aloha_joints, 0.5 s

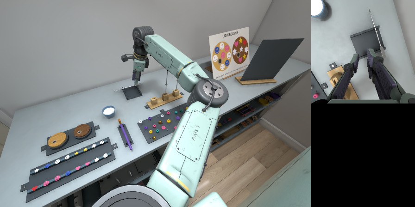R joints 65 97 -77 77 -80 90 -53, 808 -218 114, 21 16 -96, 91 -38 14, 20. Torso joints 618. Base. Head -28 45. Camera 228 -38 524, 63 -33 -71, -46 -89 0
[1.128, 1.688, -1.342, 1.350, -1.399, 1.573, -0.933, 0.17, 0.618, 0.000, 0.000, 0.000, -0.482, 0.786]

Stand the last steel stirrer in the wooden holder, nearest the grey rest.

[0.624, 1.737, -1.598, 0.774, -1.586, 1.690, -1.391, 0.17, 0.618, 0.000, 0.000, 0.000, -0.481, 0.786]
